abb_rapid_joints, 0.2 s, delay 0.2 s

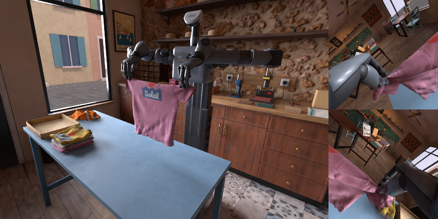R joints 51 88 -48 144 47 -69 74, 519 -171 442, 18 1 -98, 98 8 18, 0, tips 16 39 125, 24 52 126, 6 51 126, -13 48 121. L joints 32 88 -29 142 51 -66 64, 522 206 438, 17 -1 -99, -98 11 -17, 0, tips 16 -35 125, 24 -51 125, 6 -51 125, -13 -48 121. Torso joints 816. Base. Camera 1203 617 562, -76 -58 -30, -61 79 2
T_ROB_R: MoveAbsJ [51.1,87.6,-48.0,143.8,47.1,-69.1,74.4], vmax, fine, tool0;
T_ROB_R: g_MoveTo 0.0;
T_ROB_R: Set_thumb [16.2,39.4,124.7];
T_ROB_R: Set_index [23.9,52.4,125.5];
T_ROB_R: Set_middle [5.6,51.0,126.0];
T_ROB_R: Set_ring [-12.6,48.0,121.2];
T_ROB_L: MoveAbsJ [32.3,88.0,-28.8,141.8,50.7,-66.4,64.2], vmax, fine, tool0;
T_ROB_L: g_MoveTo 0.0;
T_ROB_L: Set_thumb [16.1,-35.2,124.6];
T_ROB_L: Set_index [23.8,-51.1,125.1];
T_ROB_L: Set_middle [5.6,-51.0,125.5];
T_ROB_L: Set_ring [-12.6,-47.9,121.2];
Set_torso [815.9];
Set_base [0.0,0.0,0.0];

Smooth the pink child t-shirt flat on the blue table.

T_ROB_R: MoveAbsJ [50.8,88.7,-47.5,144.9,47.3,-69.0,75.0], vmax, fine, tool0;
T_ROB_R: Set_thumb [22.7,78.3,105.0];
T_ROB_R: Set_index [22.0,29.7,115.2];
T_ROB_R: Set_middle [5.6,37.5,118.8];
T_ROB_R: Set_ring [-13.1,47.9,121.2];
T_ROB_L: MoveAbsJ [30.8,89.6,-27.5,143.1,50.4,-65.5,65.2], vmax, fine, tool0;
T_ROB_L: Set_thumb [21.4,-74.1,105.8];
T_ROB_L: Set_index [21.8,-27.7,113.9];
T_ROB_L: Set_middle [5.6,-38.7,118.5];
T_ROB_L: Set_ring [-13.1,-47.6,121.1];
Set_base [-48.9,0.0,0.0];
